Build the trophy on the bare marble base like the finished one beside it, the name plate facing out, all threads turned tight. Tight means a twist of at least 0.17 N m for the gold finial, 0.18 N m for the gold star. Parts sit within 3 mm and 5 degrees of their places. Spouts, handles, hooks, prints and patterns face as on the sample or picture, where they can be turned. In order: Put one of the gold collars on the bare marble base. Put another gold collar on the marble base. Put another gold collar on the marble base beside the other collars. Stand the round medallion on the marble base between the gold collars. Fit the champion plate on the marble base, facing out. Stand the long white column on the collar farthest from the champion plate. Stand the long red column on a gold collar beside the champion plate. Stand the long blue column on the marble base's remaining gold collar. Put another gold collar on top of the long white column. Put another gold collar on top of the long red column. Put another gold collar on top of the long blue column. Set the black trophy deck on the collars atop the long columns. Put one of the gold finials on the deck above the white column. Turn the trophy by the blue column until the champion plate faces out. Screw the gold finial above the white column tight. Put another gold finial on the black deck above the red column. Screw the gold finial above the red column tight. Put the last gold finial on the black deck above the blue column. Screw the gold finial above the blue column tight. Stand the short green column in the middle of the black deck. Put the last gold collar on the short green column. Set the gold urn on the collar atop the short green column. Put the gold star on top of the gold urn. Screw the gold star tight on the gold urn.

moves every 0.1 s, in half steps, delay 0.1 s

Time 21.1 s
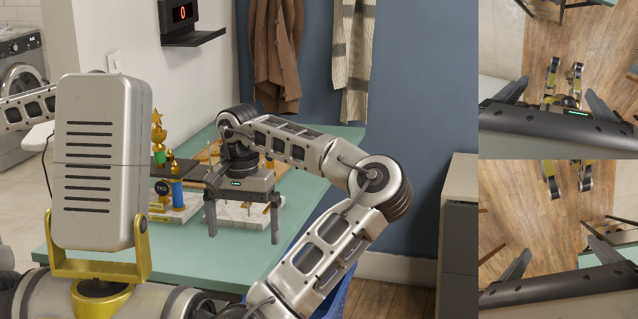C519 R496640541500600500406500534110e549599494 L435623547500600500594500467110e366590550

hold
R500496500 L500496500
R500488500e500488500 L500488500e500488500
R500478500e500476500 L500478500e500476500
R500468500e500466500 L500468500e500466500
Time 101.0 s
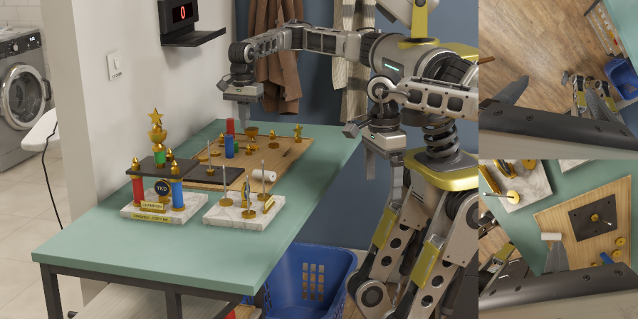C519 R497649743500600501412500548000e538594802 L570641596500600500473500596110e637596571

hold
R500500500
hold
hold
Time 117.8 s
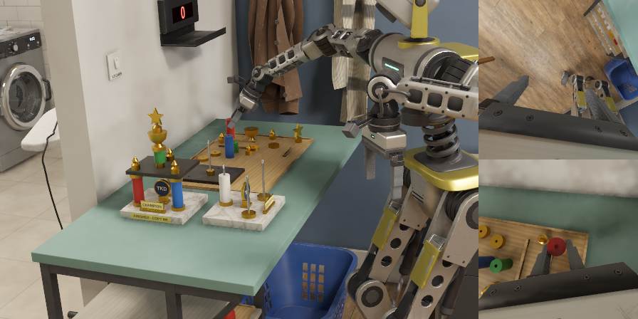C519 R482681854443582500498499600029e568603821 L570641596500600500473500596110e637596571

R500500498500500500490
R500500500500500500490
hold
hold
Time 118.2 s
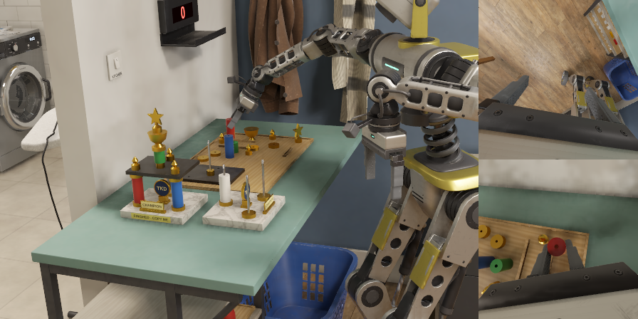C519 R482681854443582499498499600028e568603821 L570641596500600500473500596110e637596571

hold
hold
R500472498
R501444494
R502422473500498500500
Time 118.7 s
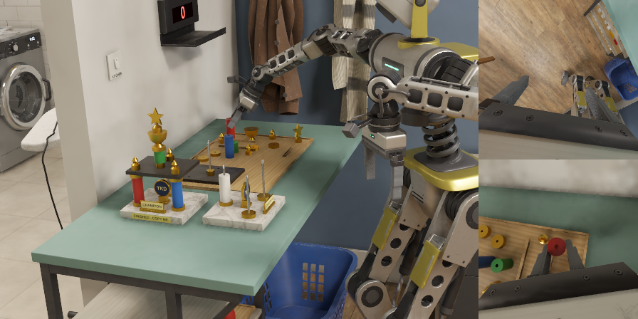C519 R482679854443582500498499600028e569602822 L570641596500600500473500596110e637596571

R503418450500494500500
R505434425500492500500
R509458404498490500500e536466506
R508476393498488500500e531476503
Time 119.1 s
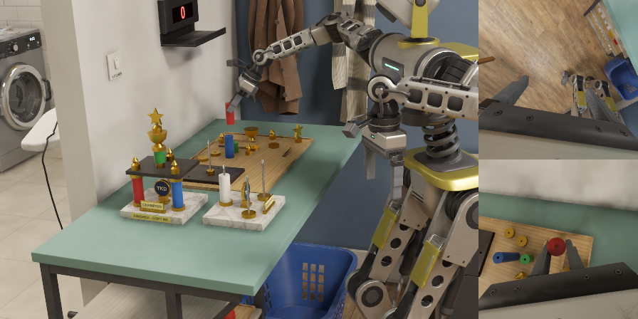C519 R482663844443582498495499600028e577592824 L570641596500600500473500596110e637596571

R508482391500486498500
R507482390500486498500
R507484390498488500500
R507484390498488500500
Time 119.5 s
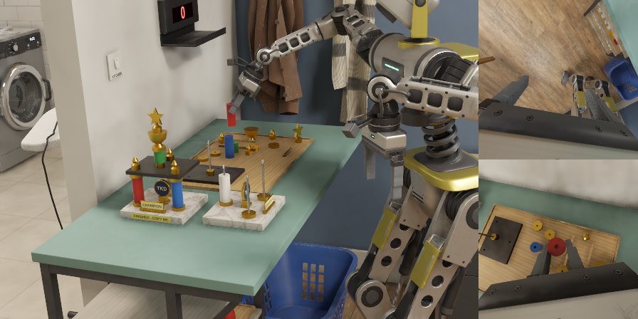C519 R484659820444582493485499599028e582587824 L570641596500600500473500596110e637596571

R508484391500488500500
R508484391500488500500
R509484389498488500500
R510482391498488498500
